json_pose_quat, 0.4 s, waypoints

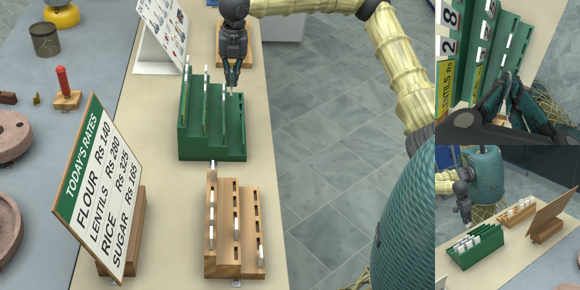R 644 -399 208, -1 1 -100, -98 -20 1, 6. Camera 459 763 1027, 14 -72 -68, -98 -21 2
{"arm": {"position": [0.644, -0.399, 0.208], "rotation": [0.001, -0.775, 0.632, 0.008], "gripper": 0.006}}

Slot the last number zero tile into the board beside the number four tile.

{"arm": {"position": [0.677, -0.491, 0.210], "rotation": [-0.001, -0.775, 0.632, 0.004], "gripper": 0.000}}
